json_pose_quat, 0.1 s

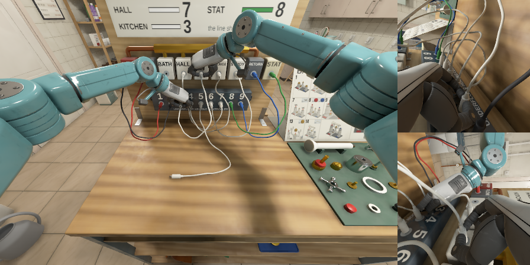R 726 -7 240, 67 8 -74, -3 100 8, 2, tips 19 35 106, 19 58 108, 6 46 62. L 725 79 109, 56 2 -83, 6 100 7, 2, tips 20 -34 107, 19 -57 108, 6 -46 62. Base. Head 0 41. Camera 195 0 413, 75 0 -66, 0 -100 0
{"right": {"position": [0.726, -0.007, 0.240], "rotation": [0.357, 0.000, 0.933, 0.044], "gripper": 0.002, "thumb": [0.019, 0.035, 0.106], "index": [0.019, 0.058, 0.108], "middle": [0.006, 0.046, 0.062]}, "left": {"position": [0.725, 0.079, 0.109], "rotation": [0.291, 0.041, 0.956, 0.022], "gripper": 0.002, "thumb": [0.020, -0.034, 0.107], "index": [0.019, -0.057, 0.108], "middle": [0.006, -0.046, 0.062]}, "base": [0.000, 0.000, 0.000], "head": [0.001, 0.722]}

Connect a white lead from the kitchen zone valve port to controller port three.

{"right": {"position": [0.732, -0.010, 0.238], "rotation": [0.357, 0.003, 0.933, 0.042], "thumb": [0.019, 0.034, 0.106], "index": [0.019, 0.059, 0.108]}, "left": {"position": [0.731, 0.081, 0.109], "rotation": [0.294, 0.036, 0.955, 0.023], "gripper": 0.000, "thumb": [0.018, -0.037, 0.105], "index": [0.019, -0.057, 0.106], "middle": [0.006, -0.044, 0.070]}}
